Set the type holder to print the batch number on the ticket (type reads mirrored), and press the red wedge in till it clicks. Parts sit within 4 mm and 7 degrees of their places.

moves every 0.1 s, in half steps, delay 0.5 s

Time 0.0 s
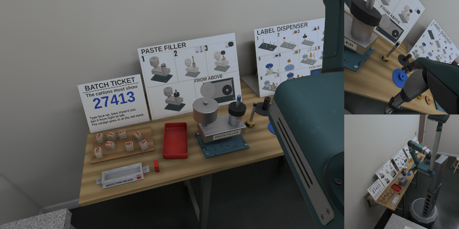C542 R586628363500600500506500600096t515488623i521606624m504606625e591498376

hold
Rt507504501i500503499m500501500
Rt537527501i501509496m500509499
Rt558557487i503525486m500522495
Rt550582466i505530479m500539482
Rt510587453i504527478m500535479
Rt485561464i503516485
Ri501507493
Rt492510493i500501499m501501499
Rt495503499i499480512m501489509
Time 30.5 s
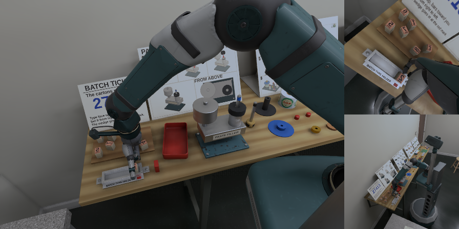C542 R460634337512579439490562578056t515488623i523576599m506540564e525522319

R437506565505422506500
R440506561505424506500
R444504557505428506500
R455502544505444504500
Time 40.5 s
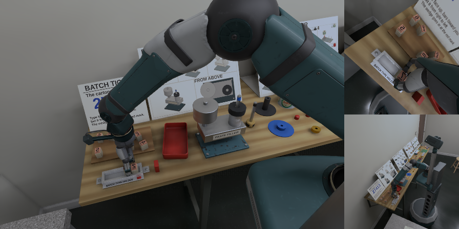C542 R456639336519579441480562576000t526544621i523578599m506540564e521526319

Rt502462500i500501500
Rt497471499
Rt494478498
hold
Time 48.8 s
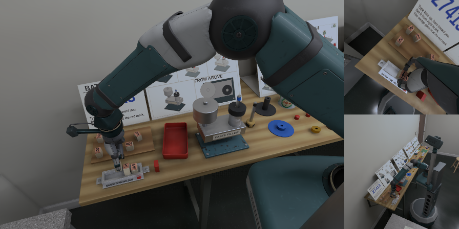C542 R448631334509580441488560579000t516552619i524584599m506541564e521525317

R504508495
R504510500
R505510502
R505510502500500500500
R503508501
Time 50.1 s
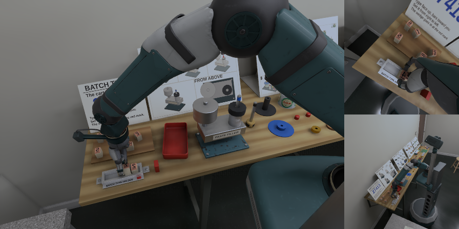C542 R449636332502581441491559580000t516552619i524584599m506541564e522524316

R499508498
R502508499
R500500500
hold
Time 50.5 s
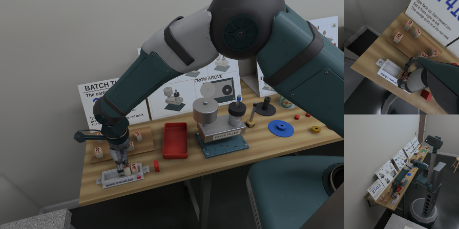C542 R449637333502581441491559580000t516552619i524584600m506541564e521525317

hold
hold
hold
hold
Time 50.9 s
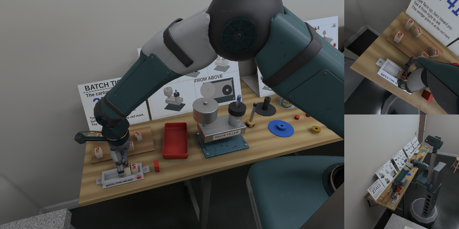C542 R449638333502581441490559580000t517552619i524584599m506541564e521525317

R502500499
R502502499
R502504499
R502506499
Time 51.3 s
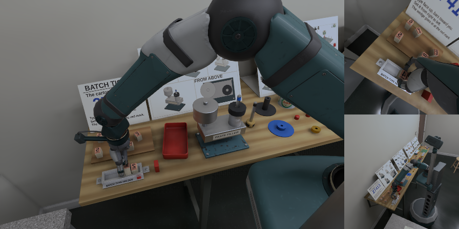C542 R449638333502581441491559580000t516552619i524585600m506541564e521525317

R502506499
Rt504505497
R501506497t501505496
Rt501504496
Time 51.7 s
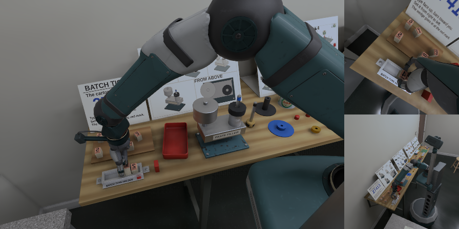C542 R449638333502581441491559580000t516552619i524585600m506541564e521525317

Rt502506496m499500501
Rt503501499i500499500
Rt510478504m499501502
Rt512469504m500502503
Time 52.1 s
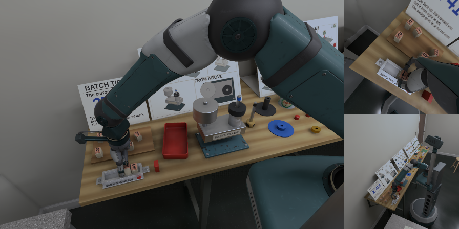C542 R449638333502581441490559580000t517551619i524584599m506540564e521525317

Rt513457504i500501500m501503503
Rt503456500i500501500m502503503
Rt495467498
Rt492481498m501502502
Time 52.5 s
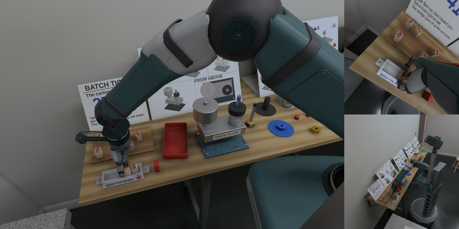C542 R449638333502581441490559580000t518548619i524582599m505539563e521525317

Rm500501501
Rm499500501
Rm498499500
Rm497498500
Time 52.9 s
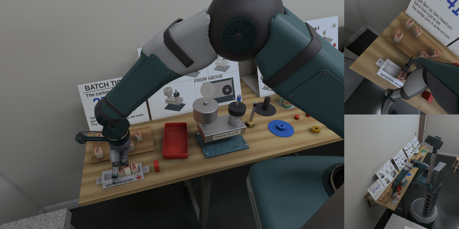C542 R449638333502581441490559580048t530499624i524582599m506541564e521525317

Rm497498500
Rm499498500
Rm501500501
R500500496m503502501
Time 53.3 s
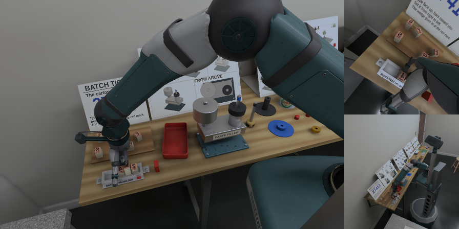C542 R449638333502581441490559580060t523487623i524583599m506541564e521525317

R501480497m504504501
R498458501500498500500m504505501
R489448526501484502500t498500500m502502500
R478458557504466503500t495501500m499499499
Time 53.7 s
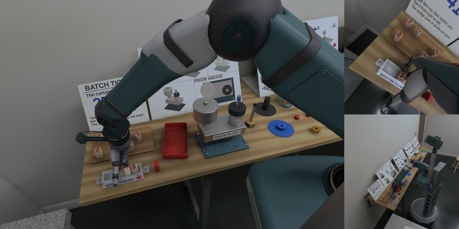C542 R449638333502581441491559580059t523487623i524583599m504538564e521525317

R467480583506450503500t494501500m498497499
R463496596506440503500m498498500
R460504600508434503500t497500500
R460504600509434504500m499500500
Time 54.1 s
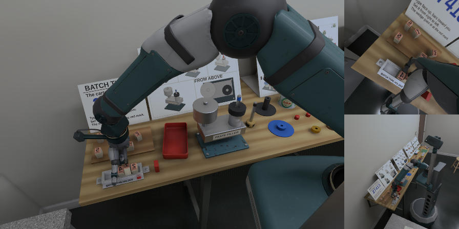C542 R449633333503581441489559580061t523487623i524583599m508543565e523523317

R461504597511434503500
R463504589511438503500
R471504569508450503500
R481502550507464501500
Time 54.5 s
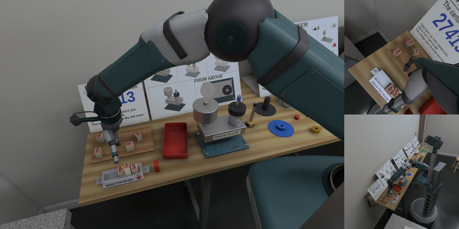C542 R443629351522583449460555573059t517488623i524583599m506540564e519534326

R490498528504480503500
hold
R498498501
hold
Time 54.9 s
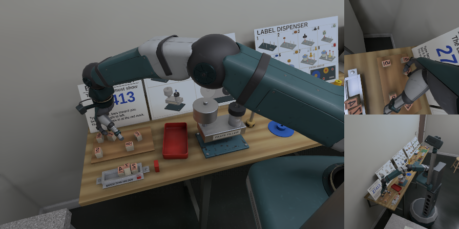C542 R436630372540587471428550549059t515487623i524583599m505540564e514554334

R500500500500500500500
hold
hold
hold
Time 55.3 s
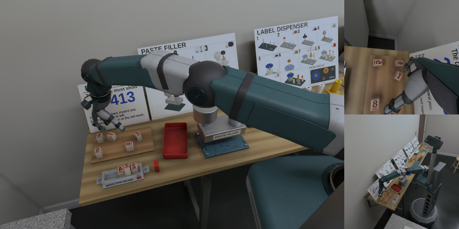C542 R435630376542587476424549543059t515487623i524583599m505540564e513561335

R502516504
R502532508
R501536506
R501528502
R502520499
R504518498
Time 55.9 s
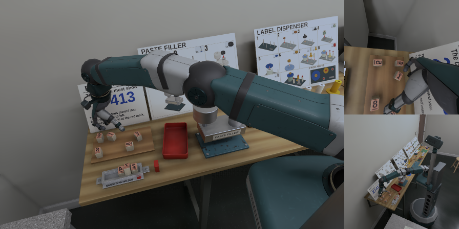C542 R435631376542587476424548543059t515487623i524583599m505540564e513561336

R502512499
R500504500
hold
hold
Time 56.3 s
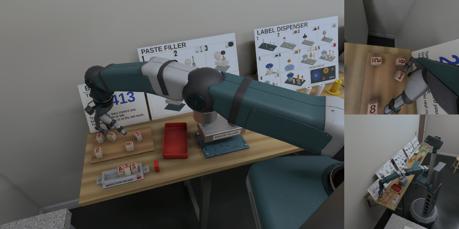C542 R435637377542587476424549543059t515487623i524583599m505540564e513565336

Rt500511502
Rt499526502
Rt499536503
Rt501543500
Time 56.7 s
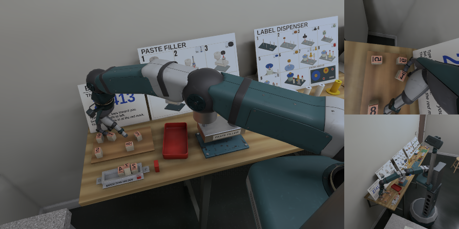C542 R435639377542587476424549543059t515487623i524583599m505540564e513565336

Rt503538497
Rt503526495
Rt502512497
Rt500502500
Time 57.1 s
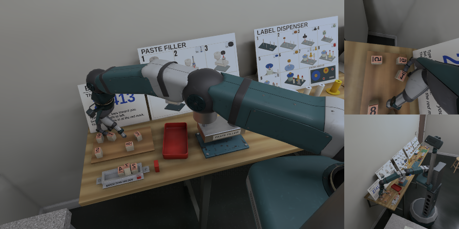C542 R435639377542587476424549543036t514510625i524583599m505540564e513565336

Rt500501500
Rt500502499
Rt500504498
Rt501506497
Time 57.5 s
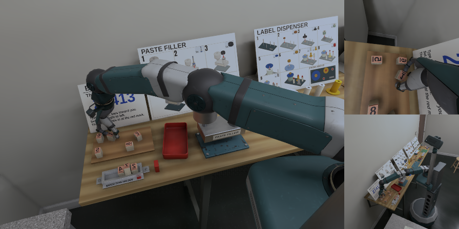C542 R435639377542587476424549543002t517546623i524583599m505542564e513565336

Rt501507496
hold
Rt500501498
Rt500498499
Rt500497499
Rt501500498
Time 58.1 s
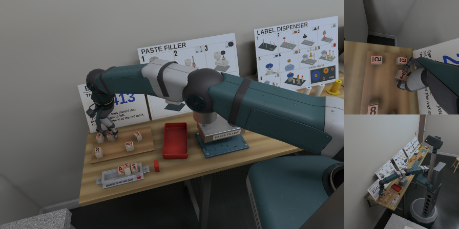C542 R435639377542587476424549543000t518550621i524583599m505541564e513565336

Rt502503497
Rt502508496
Rt502510495
Rt502512494
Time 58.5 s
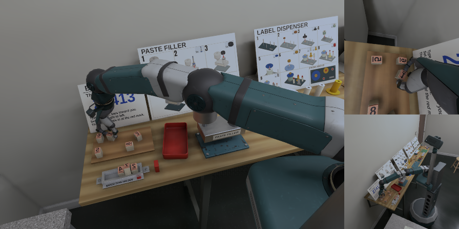C542 R435639377542587476424549543000t518548620i524583599m505541564e513565336

Rt502513493
Rt502514492
Rt502514492
hold
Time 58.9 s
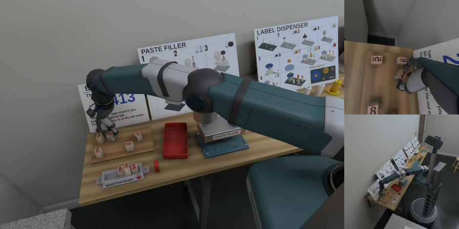C542 R435639377542587476424549543000t519550618i524584599m505541564e513565336

R500500500
R500478500
R500448500500498500500
R502436487501478497500
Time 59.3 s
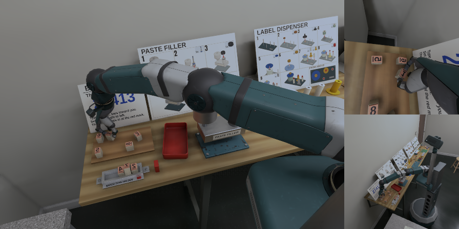C542 R435639377542588476424548543000t519553617i524586599m505541564e513565336

R502446470503452494500
R501470454504430491500
R502488447504418491500
R506498443504412491500
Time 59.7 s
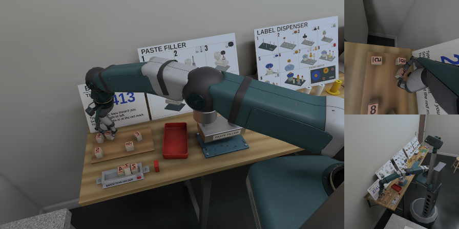C542 R435634377542587476424548543000t519554616i524588599m505541564e513563336

R508502442504412491500
R507502444503412492500
R508502446503412492500
R510500445503410492500
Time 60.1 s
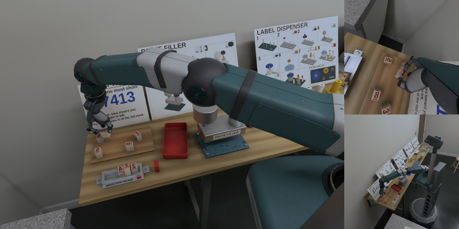C542 R435627370552585500415552508000t519554616i524588599m505541564e512556331

R511500444501412493500
R512502446501412493500
R513502448500412491500
R512500451498414492500
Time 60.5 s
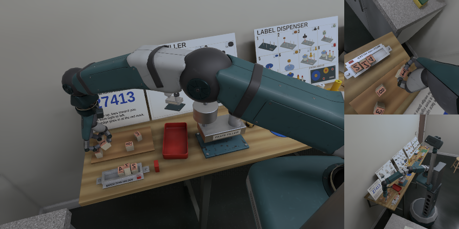C542 R436627360546582534429557459000t519555616i524588599m505541564e511548324

R512500453499416494500
R510508463498434496500
R508518476498456496500
R503518489498478496500
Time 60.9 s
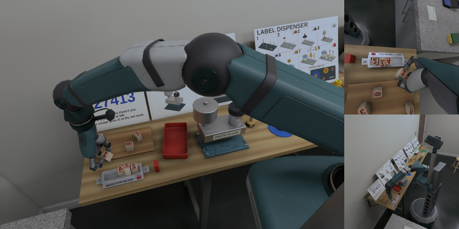C542 R438628350520580557470560426000t519555616i524588599m505541564e512539317

hold
hold
hold
hold
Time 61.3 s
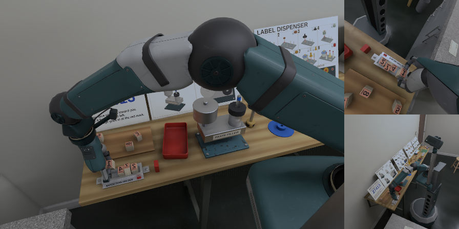C542 R439629342495580560509560420000t519555616i524588599m505541564e514534313

hold
hold
hold
R500502500499504498500
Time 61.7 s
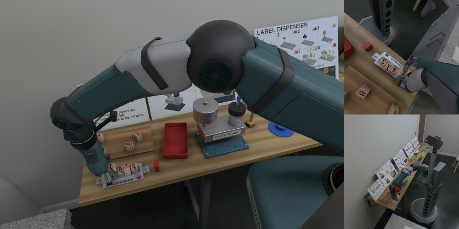C542 R439630342494580559512559421000t519555616i524588599m505541564e513535313

R498504501499508494500
R497506504498512488500
R496508505497514486500
R497510504499512489500
R501510502
R503510501
R504510500
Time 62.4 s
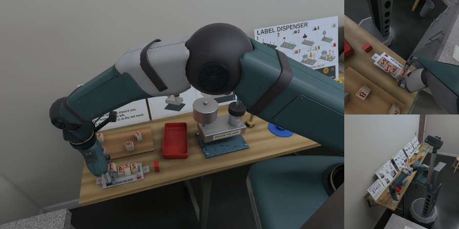C542 R439631342498581559511559420000t519555616i524588599m505541564e511539313

R503510501
R500508500
R500506500
R500506500
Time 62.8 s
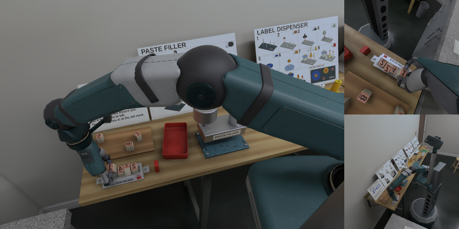C542 R439633342507581558510557418000t519555616i524588599m505541564e509544314

R502506499
R501506497
R500504496
R501506497
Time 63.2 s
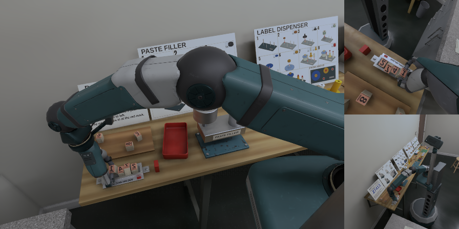C542 R439635342507581558510557418000t519555616i524588599m505541564e509545314

R500506500
R501506502
R501508502
R501510502
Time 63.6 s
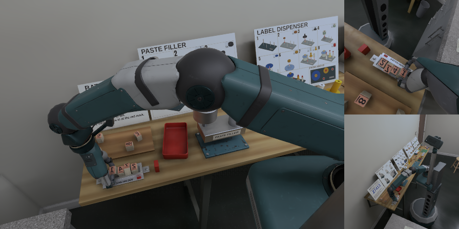C542 R439636342507581558510557418000t519555616i524588599m505541564e509545314

R499510503
R500500500
R500498500
hold
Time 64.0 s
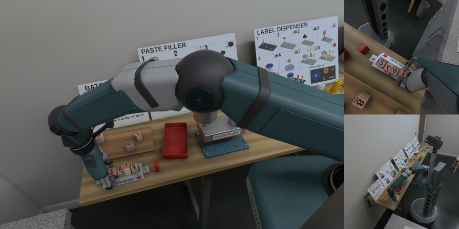C542 R439637342507581558510557418000t520555616i524588599m505541564e509546314

hold
hold
hold
R500502500
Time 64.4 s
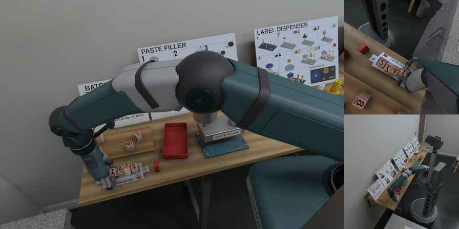C542 R439637342507581558510557418000t520555616i525589599m505541564e509546314

R501504502
R501506502
hold
R500508500
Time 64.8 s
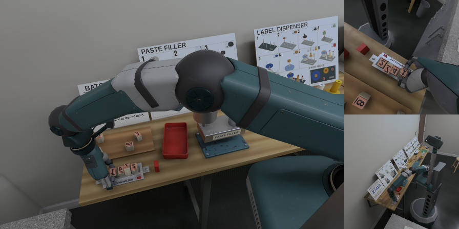C542 R439637342507581558510557418000t520555616i525589599m505541564e509546314

hold
hold
Rt504495504i500499500
Rt512472507
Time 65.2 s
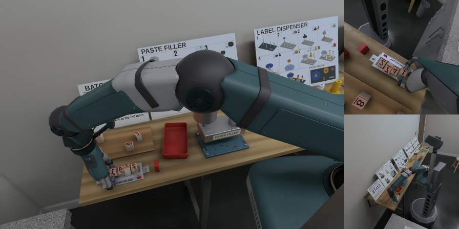C542 R439638342507581558510557418000t520555616i525589599m505541564e509546314

Rt513467506
Rt511459504i500501500
Rt497454500
Rt491465499
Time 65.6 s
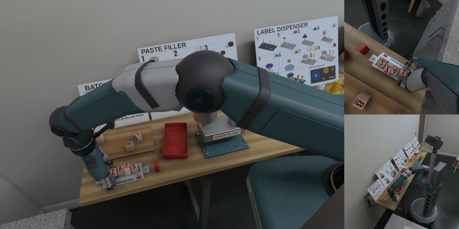C542 R439638342507581558510557418000t520554616i525589599m505541564e509546314

hold
Rt495492499
Rt498497500
hold
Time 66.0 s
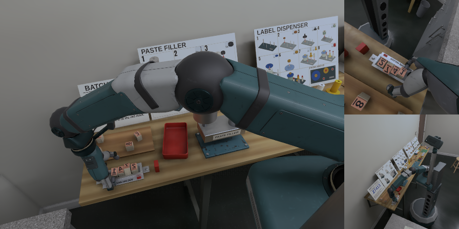C542 R439639342507581558510557418041t533509624i525589599m505541564e508546314

hold
R499500503
hold
hold
hold
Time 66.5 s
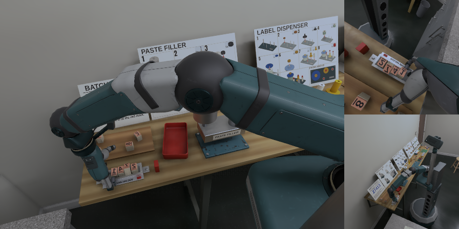C542 R439639342507581558510557418063t523487623i525589599m505541564e508546314

R501500497
R502500495
R502500495
hold
Rt497500500
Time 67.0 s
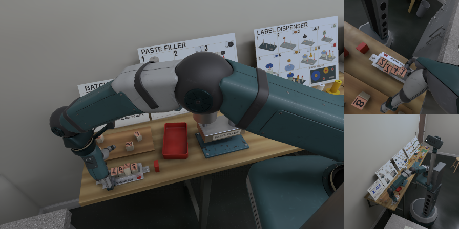C542 R439639342507581558510557418063t523487623i525589599m505541564e508546314

Rt495500500
Rt494500500
hold
Rt497500500
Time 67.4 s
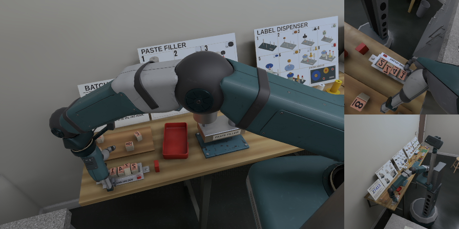C542 R439639341507581558510557418063t523487623i525589599m505541564e508546314

hold
hold
R502480499
R500458500
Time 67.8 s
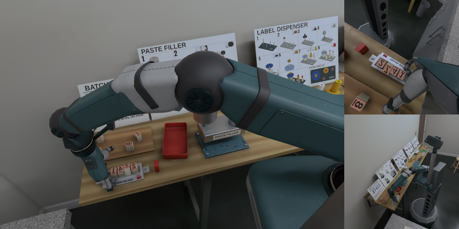C542 R439639341507581558510557418063t517487623i525589599m505541564e508546314

R500438500
R502434499
R500444500
R500460500
R500478500
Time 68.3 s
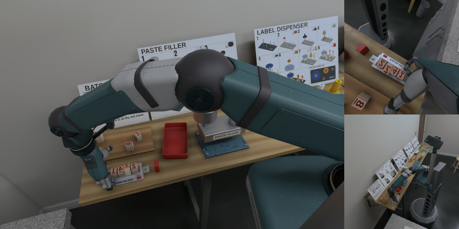C542 R439635341507581558509557419063t516487623i525589599m505541564e509544314

hold
hold
hold
R515504528499486503500t535527501i498485501m500509523
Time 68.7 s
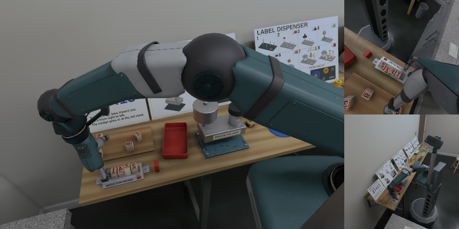C542 R439623341507581558510557419063t516487623i525589599m505541564e511539313

R530510561497470506500t557560488m500527539
R544514592497454511500t551586467i499487500
R551516606497446511500t516582458i500492499
R551518611499444512500m500512506
R550518607501446511500t491524483
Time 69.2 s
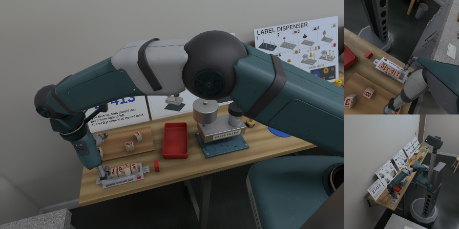C542 R440623343504582558512557419057t524492624i524586600m505541569e512537314

R540512585502456508500t493510493
R529508559502470504500
R514504531501484502500t496502501
Rt499501500
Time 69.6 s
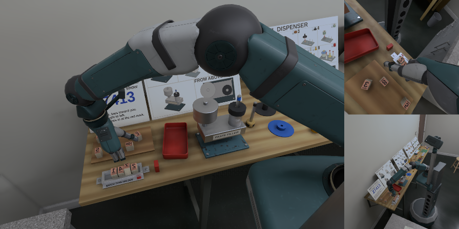C542 R447626361482582554533557425000t574579591i523572600m505567603e520530323

hold
hold
Rt504488506m499489504
Rm500486491
